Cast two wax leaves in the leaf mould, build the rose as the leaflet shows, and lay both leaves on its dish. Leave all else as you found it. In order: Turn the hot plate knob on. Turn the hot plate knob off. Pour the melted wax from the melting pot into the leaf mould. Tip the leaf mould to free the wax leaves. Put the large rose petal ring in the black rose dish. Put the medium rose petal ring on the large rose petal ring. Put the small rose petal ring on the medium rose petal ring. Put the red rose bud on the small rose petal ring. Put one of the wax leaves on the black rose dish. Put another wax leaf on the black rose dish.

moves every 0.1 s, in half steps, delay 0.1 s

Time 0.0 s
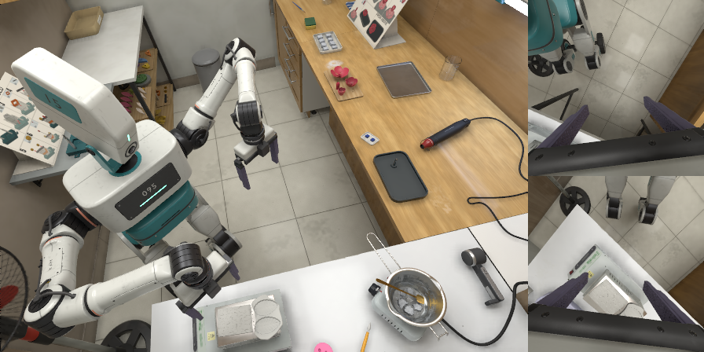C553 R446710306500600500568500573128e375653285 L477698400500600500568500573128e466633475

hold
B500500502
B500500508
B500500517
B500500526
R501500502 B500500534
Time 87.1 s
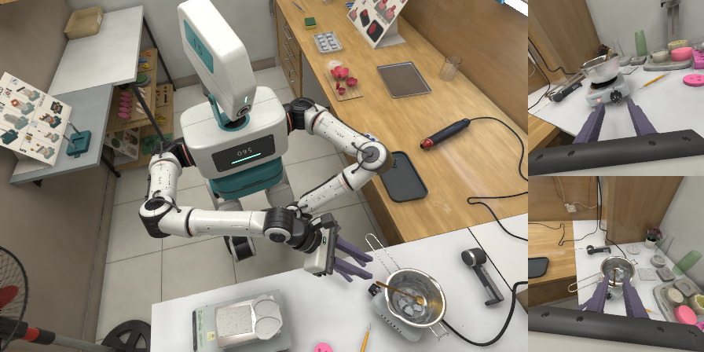C553 R546686313577562483478500402031e421653339 L548735326567532433427516434052e563672388

hold
hold
hold
hold
hold
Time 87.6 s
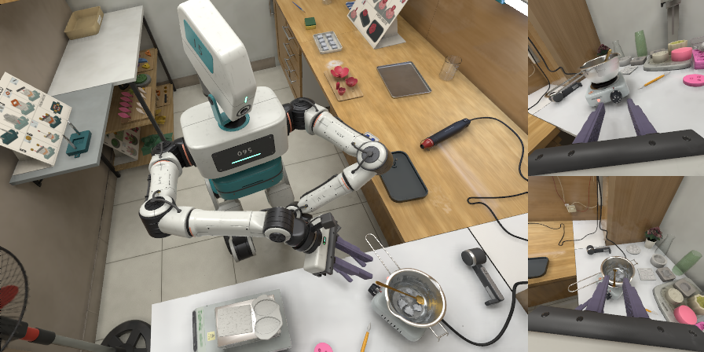C553 R546686313577562483478500402031e421653339 L548735326567532433427516434052e563672388

hold
hold
hold
hold
hold
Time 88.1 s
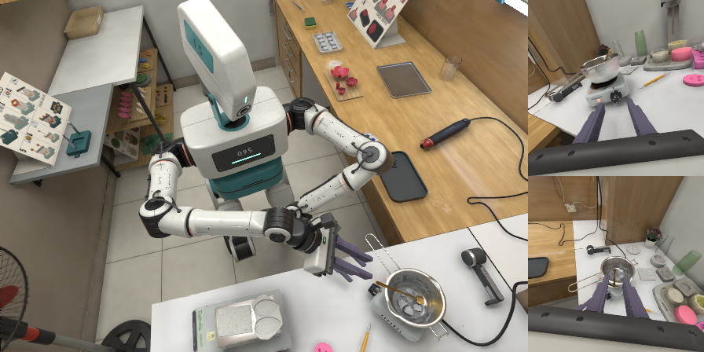C553 R546686313577562483478500402031e421653339 L548735326567532433427516434052e563672388

hold
hold
hold
hold
hold
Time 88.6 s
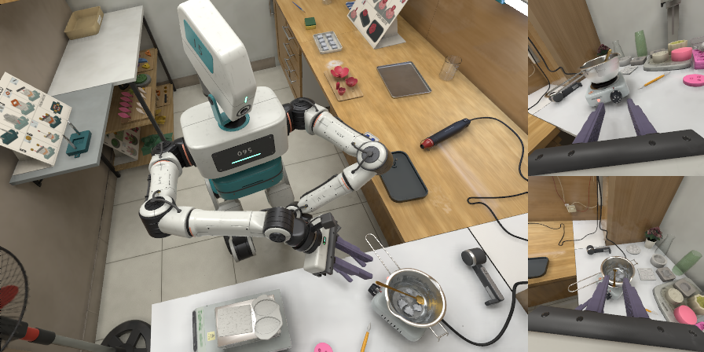C553 R546686313577562483478500402031e421653339 L548735326567532433427516434052e563672388

hold
hold
hold
hold
hold
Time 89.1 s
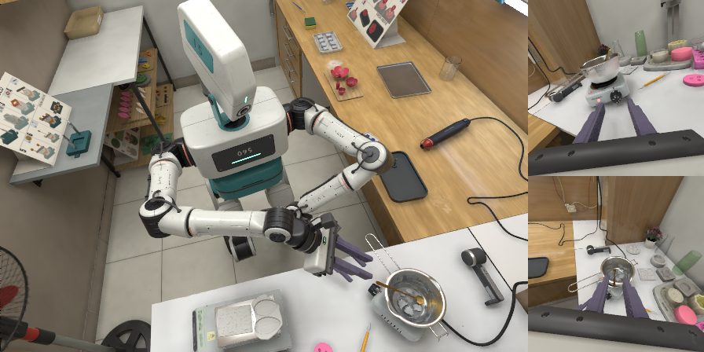C553 R546686313577562483478500402031e421653339 L548735326567532433427516434052e563672388

hold
hold
hold
hold
hold
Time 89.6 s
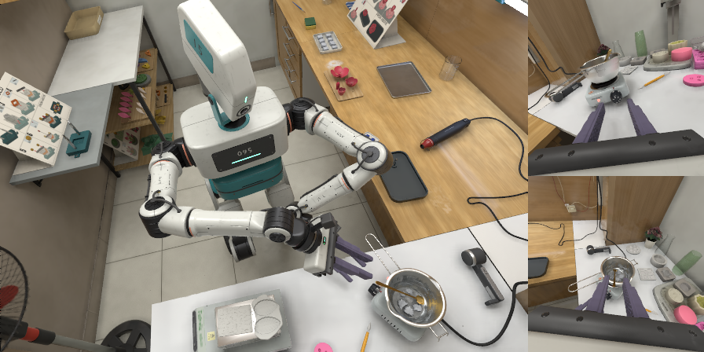C553 R546686313577562483478500402031e421653339 L548735326567532433427516434052e563672388

hold
hold
hold
hold
hold
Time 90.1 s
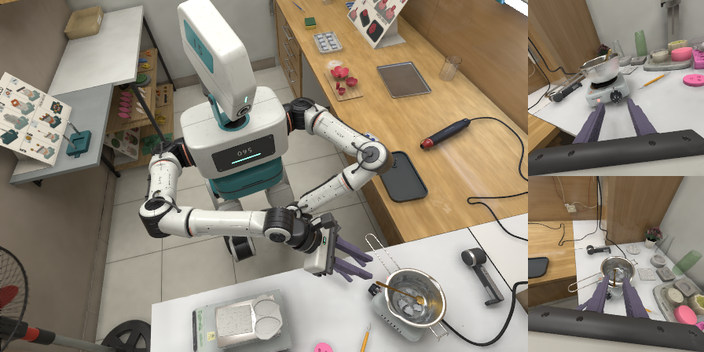C553 R546686313577562483478500402031e421653339 L548735326567532433427516434052e563672388

hold
hold
hold
hold
hold
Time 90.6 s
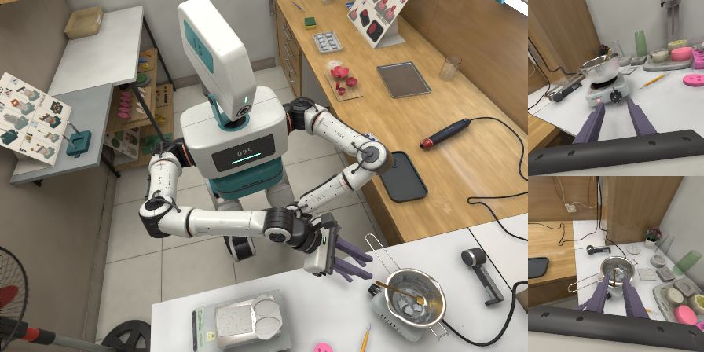C553 R546686313577562483478500402031e421653339 L548735326567532433427516434052e563672388

hold
hold
L509504492
L520508480
L533516467502502499500
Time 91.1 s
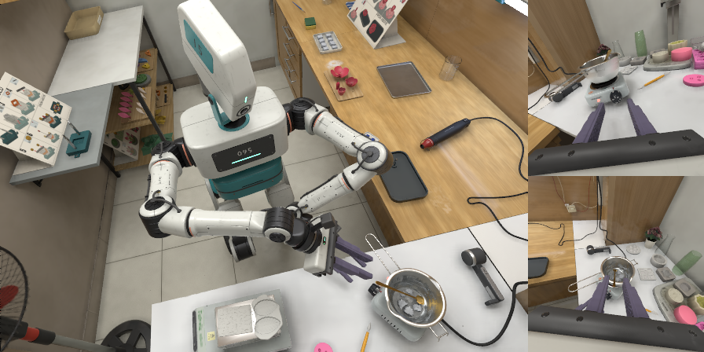C553 R546686313577562483478500402031e421653339 L549735325567532433427516434052e563672389

L542520458
L541518460
L533514467e510512508
L522510479e515520512
Re499494503 L514506489e512518511
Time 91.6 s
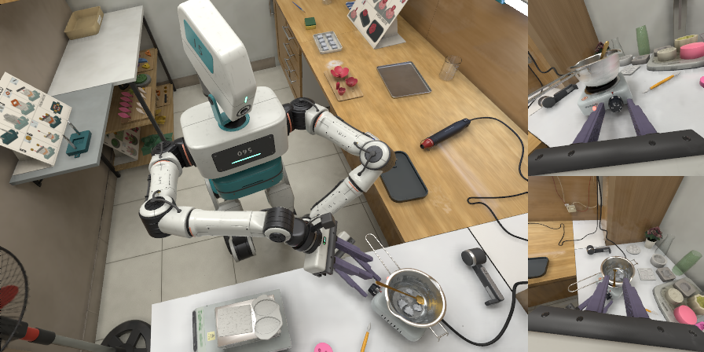C553 R546686313577562483478500402031e421653339 L559740315567532433427517434052e566674391

L506504494
hold
L500500500
L500500500500500500496
hold
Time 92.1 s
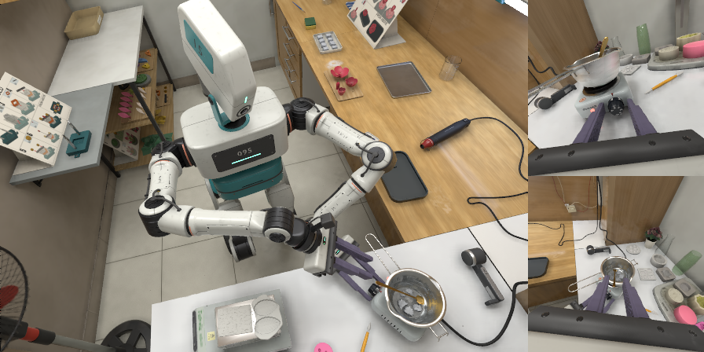C553 R546686313577562483478500402031e421652339 L561741314567532433426517434052e567676392

hold
L500500500500500500496
hold
L500500500500500500496
hold
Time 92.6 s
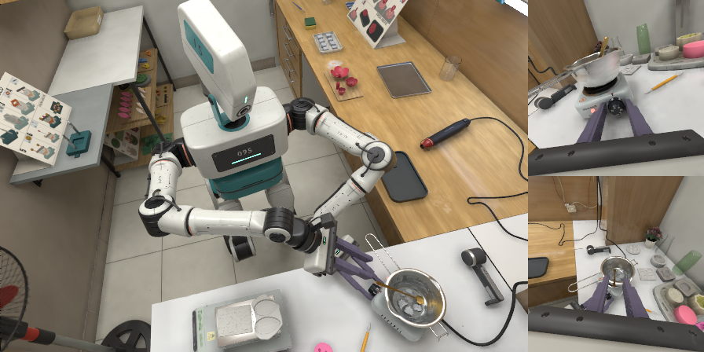C553 R546686313577562483478500402031e421652339 L561741314567532433427517434044e567676392

L500500500500500500496
hold
L500500500500500500496
hold
hold
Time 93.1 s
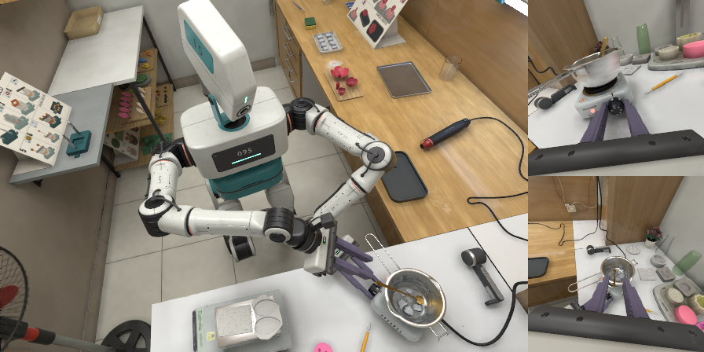C553 R546686313577562483478500402031e421652339 L561741314567532433427517434037e567676392

L500500500498500501500
L500500500489494512500
L500500500477488524500
L500500500462482537500
L500500500452476548500
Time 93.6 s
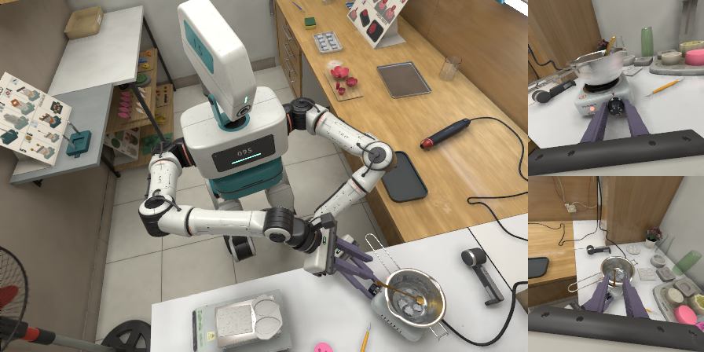C553 R546686313577562483478500402031e421652339 L561741314567532433428504430037e568678393

L500500500448474552500
L500500500446472554500
L503500501445472552500e505536511
L504500502446472554500
L504500502448472555500
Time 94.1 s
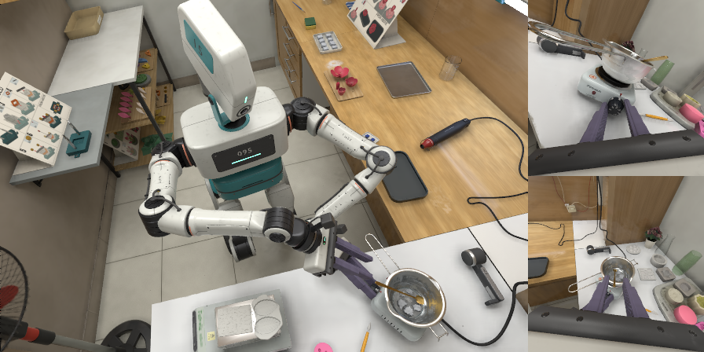C553 R546685313577561483478500402031e421652339 L560741313566531432463434434038e573690399

L500502500448472555500
L499506498448474555506
L498508497448474555500e499536513
L496508498448474555500e497532509
L496506498448474555500
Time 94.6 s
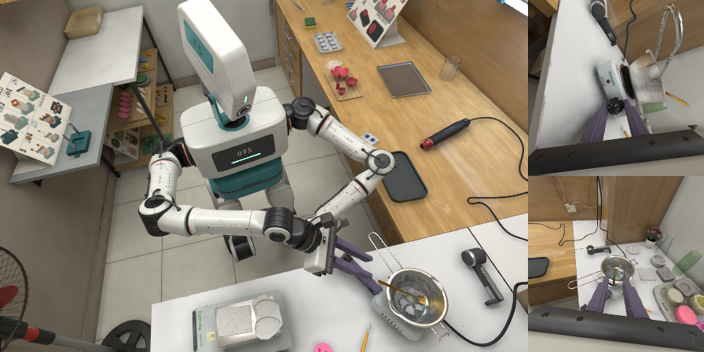C553 R546685313577561483478500402031e421652339 L561740314568530433518405475037e573701403

L498504497446476556500
L493506493443478556500
L487508491443478556500e493536514
L487506491443478556500e490534511
L487504494442478554500e489536512
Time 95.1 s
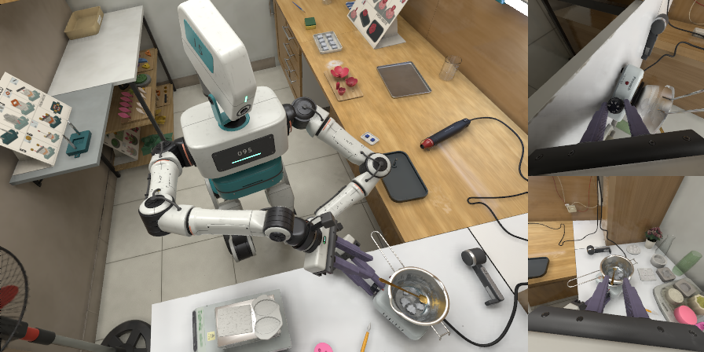C553 R546685314577561483479500402031e421652339 L562740315569532435559423525037e573708407

L489504498446478554500
L488504500446478554500
L487504501446478554500
L487502501446478554506e484534513
L487502501448478552500e485530510
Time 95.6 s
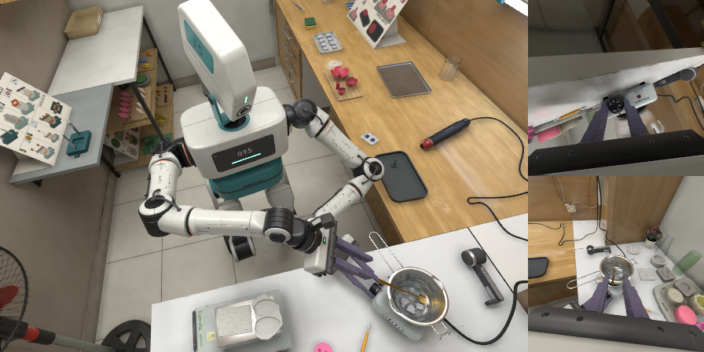C553 R546686313577562483478500402031e421652339 L561740314568531434571491569036e569720412

L488500500459482543500
L491500501470488531516
L493500500484492515500
L493498500493498504500
hold
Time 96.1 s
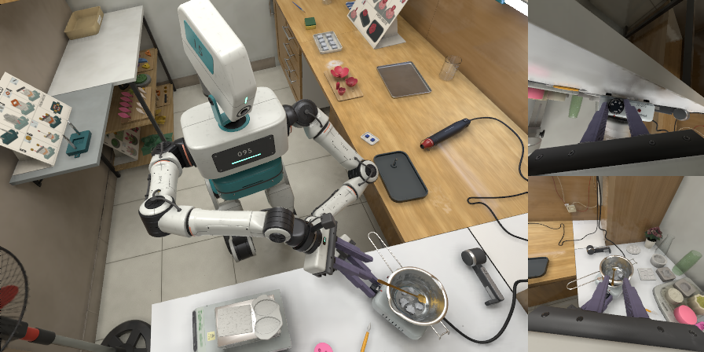C553 R546686313577562483478500402031e421652339 L560741315568532434558531575037e567724413

hold
hold
L498500501
L491496508503502498500
L480490520507504493500
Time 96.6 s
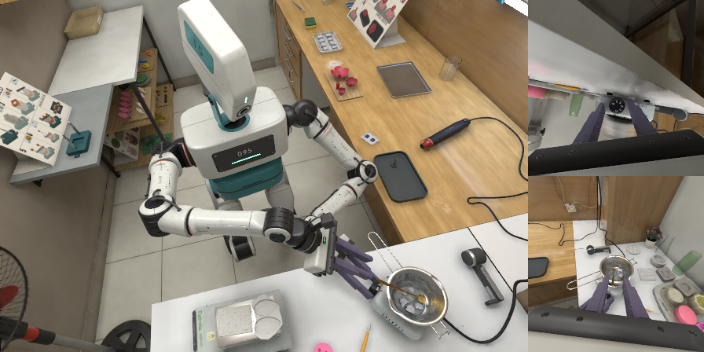C553 R546686313577562483478500402031e421652339 L560740315568531433559532574052e566725413

L465482534511506488500
L454478544515506486500e496496491
L460482538512504490500e494494487
L474488526509502492500
L487494513
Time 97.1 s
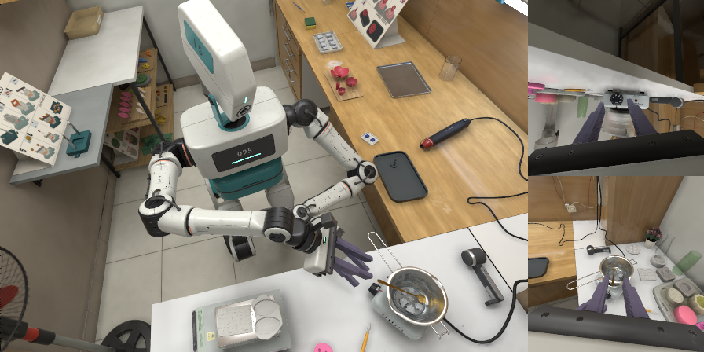C553 R546685313577561483478500402031e421652339 L551736324567532433565519574052e566724412

hold
L499500498500500500500
hold
L500500500
hold
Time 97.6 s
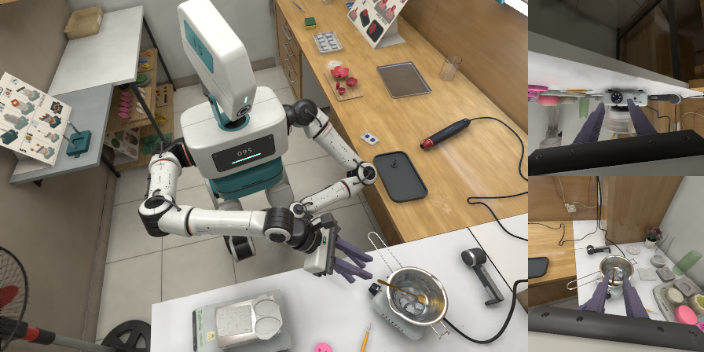C553 R546686313577562483478500402031e421652339 L549735325568532433565516574052e565724412

L500498500
L499492498501506494500
L496484498505512490496
L496476498508516483500
L492470495511522476494
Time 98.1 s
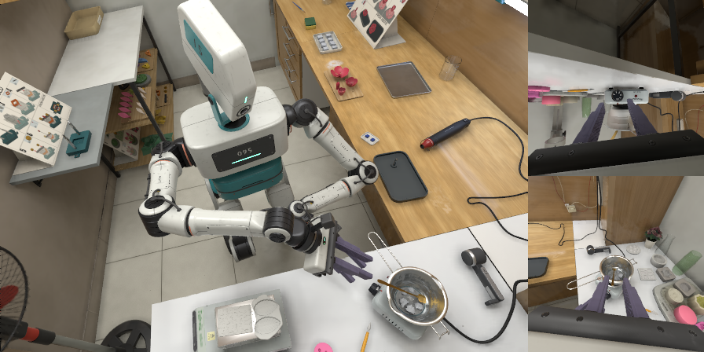C553 R546686313577562483478500402031e421652339 L549733325565530430570510570052e568722412

L492468495513524475500
L493466497513524475500
L494468499511524476500
L493470500510524475496e532464517
L494474502509524473500e532462520
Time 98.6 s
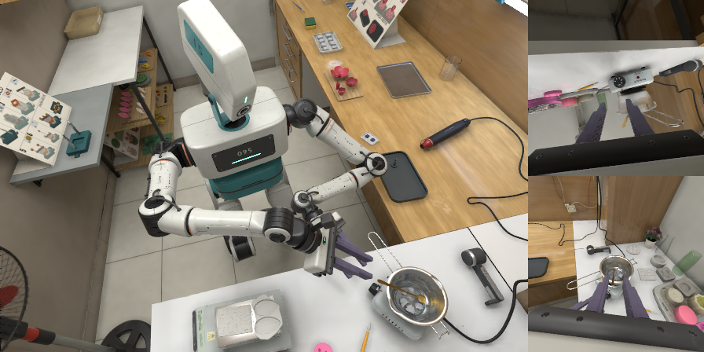C553 R546686313577561483478500402031e421652339 L547724324554524420584485552042e576713416

L496474505509524473500
L497476507509522473500
L498478508506522472497
L499482510506522472500
L499484513506522472500
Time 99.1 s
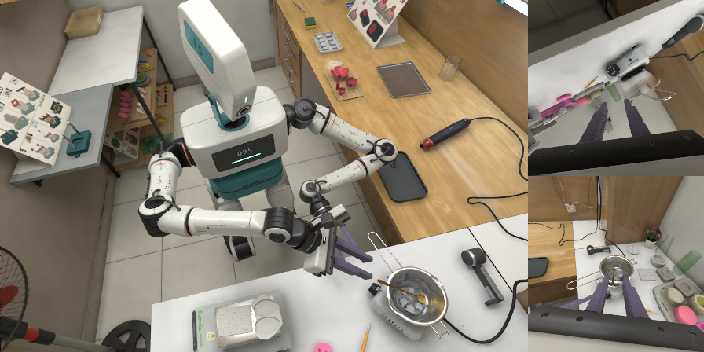C553 R546686313577561483478500402031e421652339 L546718326543518411586461533039e582706422

L500484514505520471500
L502486518504520469500
L503490519502520470500
L504494521502520470500
L505494523502520470500
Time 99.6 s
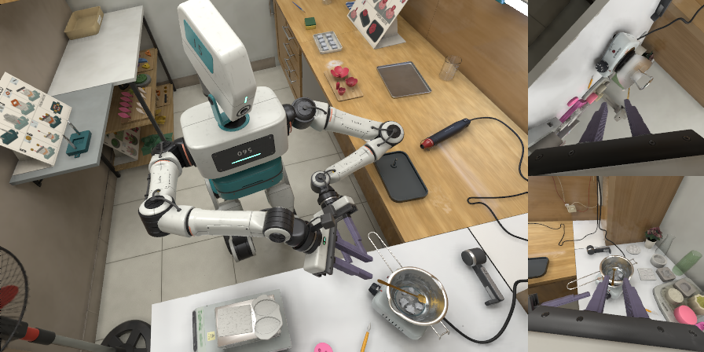C553 R546686313577561483479500402031e421652339 L546714330529512405576437515039e589698436

L506496525501520468500
L506498527499520469500
L505500530498520471500
L507500529497518469500
L507502529498518468500
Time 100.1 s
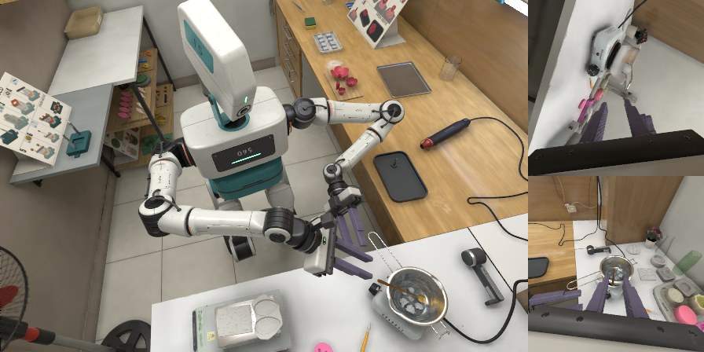C553 R546686313577561483479500402031e421652339 L547713337513506401556417502039e591690454

L507502529499520469500
L508502531498520471500
L508504531497518469500
L505504530498518468500
L505502530499520469500
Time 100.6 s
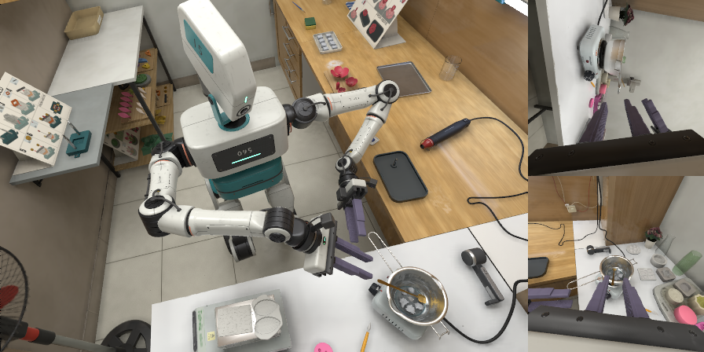C553 R546686313577561483479500402031e421652339 L549714347495502400525403497039e589680473

L507502529498520471500
L506502525496516476500
L504504517498510482500
L501502509
L501500502501502497500
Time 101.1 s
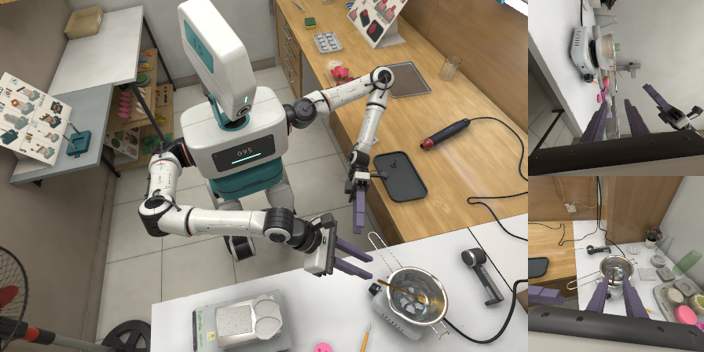C553 R546686313577561483478500402031e421652339 L551715353482504402502400496039e586675481

hold
L500498500
hold
hold
hold
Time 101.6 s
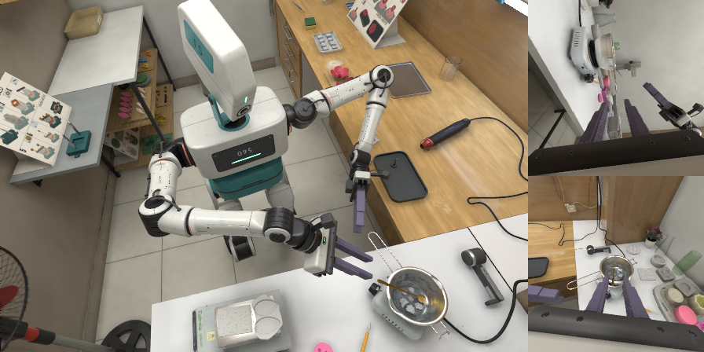C553 R546686313577562483478500402031e421652339 L551715353481504402502400496039e586674481

hold
hold
hold
hold
hold
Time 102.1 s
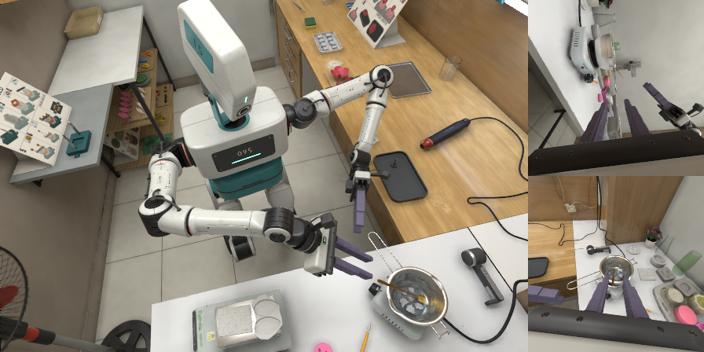C553 R546686313577562483478500402031e421652339 L551714353481504402502400496039e586674481

hold
hold
hold
hold
hold
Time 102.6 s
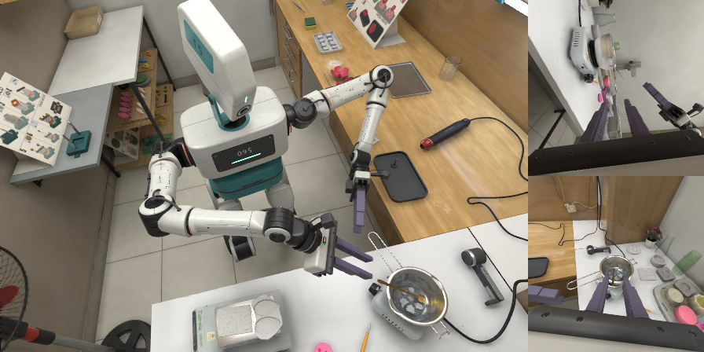C553 R546686313577562483478500402031e421652339 L551715353481504402502400496039e586674481

hold
hold
hold
hold
hold
